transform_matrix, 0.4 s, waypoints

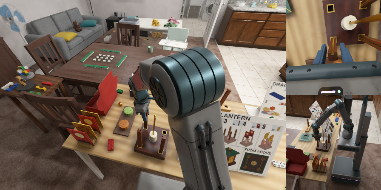R 419 247 158, -2 -18 -98, -100 6 0, 34. Base. Camera 4 169 725, 70 16 -69, 23 -97 0
matrix: -0.063 -0.998 -0.015 0.419 -0.982 0.064 -0.180 0.247 0.181 0.004 -0.984 0.158; gripper: 0.034
base: 0.000 0.000 0.000

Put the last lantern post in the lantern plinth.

matrix: -0.036 -0.999 -0.008 0.429 -0.983 0.037 -0.178 0.236 0.179 0.001 -0.984 0.221
